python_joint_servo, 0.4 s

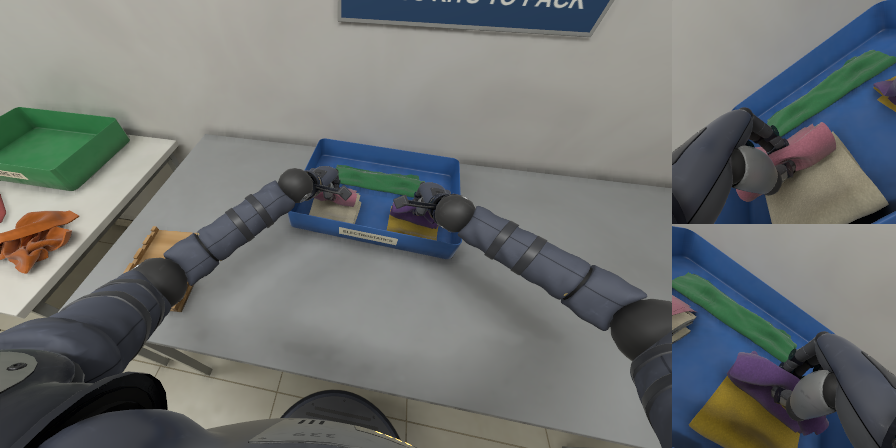R joints 52 34 -72 91 16 -55 71, 647 -120 74, 24 11 -97, 97 -1 24, 1, tips 16 40 123, 21 57 125, 4 56 124, -12 53 122, -28 53 110. L joints 39 25 -46 86 19 -53 39, 659 115 74, 21 -13 -97, -96 13 -23, 0, tips 16 -42 123, 20 -57 125, 4 -56 124, -13 -51 122, -27 -54 109. Torso joints 785. Base. Head 10 52. Camera 124 13 640, 60 11 -79, 17 -98 0
right.servo_j([0.915, 0.585, -1.252, 1.581, 0.271, -0.962, 1.234])
right.gripper.move(0.001)
right.move_thumb(0.016, 0.040, 0.123)
right.move_index(0.021, 0.057, 0.125)
right.move_middle(0.004, 0.056, 0.124)
right.move_ring(-0.012, 0.053, 0.122)
right.move_little(-0.028, 0.053, 0.110)
left.servo_j([0.672, 0.443, -0.805, 1.507, 0.339, -0.924, 0.681])
left.gripper.move(0.000)
left.move_thumb(0.016, -0.042, 0.123)
left.move_index(0.020, -0.057, 0.125)
left.move_middle(0.004, -0.056, 0.124)
left.move_ring(-0.013, -0.051, 0.122)
left.move_little(-0.027, -0.054, 0.109)
torso.move(0.785)
base.move(0.000, 0.000, 0.000)
head.move(0.175, 0.909)

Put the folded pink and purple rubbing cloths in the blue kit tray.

right.servo_j([0.873, 0.607, -1.279, 1.638, 0.202, -0.979, 1.294])
right.gripper.move(0.000)
right.move_thumb(0.018, 0.055, 0.117)
right.move_index(0.020, 0.047, 0.122)
right.move_middle(0.004, 0.052, 0.123)
right.move_ring(-0.012, 0.052, 0.121)
left.servo_j([0.601, 0.468, -0.802, 1.569, 0.285, -0.910, 0.718])
left.move_thumb(0.017, -0.056, 0.117)
left.move_index(0.020, -0.046, 0.121)
left.move_middle(0.005, -0.053, 0.123)
head.move(0.177, 0.909)
